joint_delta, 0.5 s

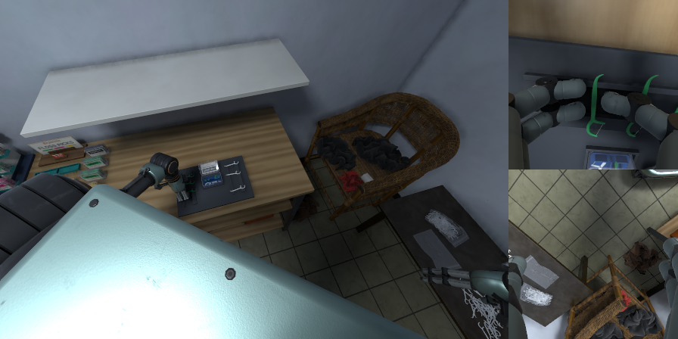R joints -36 92 110 78 -56 -65, 347 -477 194, 0 0 -100, 0 100 0, 126, tips 0 -75 146, 12 74 147, -12 74 147. L joints -15 39 87 39 -73 -139, 329 464 20, 0 0 -100, 73 69 0, 13, tips 0 16 129, 12 -14 131, -12 -14 131. Torso joints 851. Base. Head 24 58. Camera 116 27 819, 48 22 -85, 41 -91 0

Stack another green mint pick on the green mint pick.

L501496496495503498490t500494500i500505500m500505500 B500500500
